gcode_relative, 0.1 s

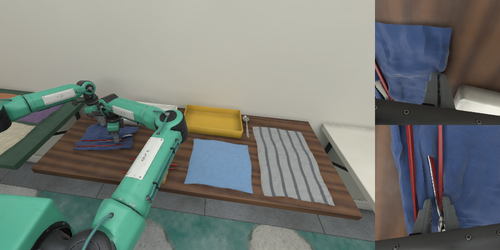R 658 -37 21, -2 4 -100, 95 31 -1, 18. L 763 81 26, -12 -23 -97, 99 -7 -10, 2. Base. Camera -41 -431 698, 78 4 -62, 8 -100 4

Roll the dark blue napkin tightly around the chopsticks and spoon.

T1 G91 G1 X0.5 Y0.1 Z0.0 A0.0 B0.0 C0.0 S14.7
T2 G91 G1 X0.0 Y0.0 Z0.0 A0.0 B0.0 C0.0 S3.4
